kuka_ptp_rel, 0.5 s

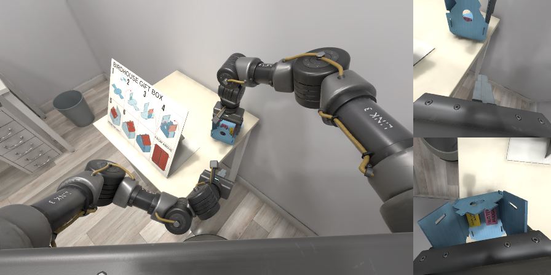R joints 82 4 -111 58 -67 5 -8, 601 -104 59, 0 0 -100, 43 90 0, 90. L joints 43 6 -117 102 56 -71 -140, 411 -77 25, 68 -37 -63, -47 -88 0, 0. Torso joints 808. Base. Camera 122 -3 692, 56 -2 -83, -4 -100 0

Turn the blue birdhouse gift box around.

R: PTP_REL {A1 -3.39, A2 0.76, A3 9.46, A4 -2.67, A5 -5.73, A6 -6.72, A7 33.87}
R: GRIP(88.5)
L: PTP_REL {A1 -0.01, A2 -0.02, A3 -0.07, A4 -0.03, A5 0.08, A6 0.02, A7 -0.02}
L: GRIP(0.4)
